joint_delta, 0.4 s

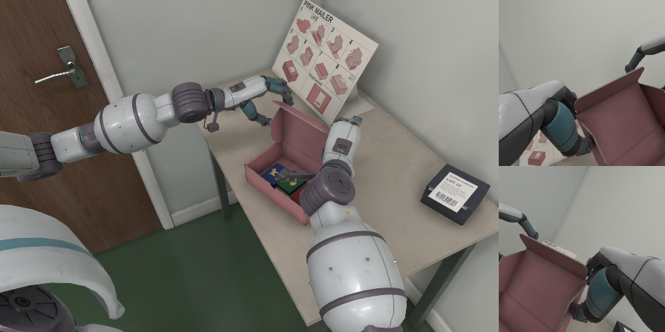R joints 51 46 -51 113 -6 -37 70, 761 -103 207, 59 31 -75, 74 15 65, 54, tips 20 18 153, 30 93 155, 6 93 154. L joints 41 38 -33 111 15 -31 37, 771 108 206, 57 -35 -75, -72 22 -65, 54, tips 21 -19 153, 30 -93 155, 6 -93 155. Torso joints 516. Base. Camera 150 -449 864, 45 52 -72, 70 -72 -7

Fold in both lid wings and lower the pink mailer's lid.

R505512486507523509488476t503521496i500485497m500492498 L512530474502544512488494t501496500i500500500m500500500
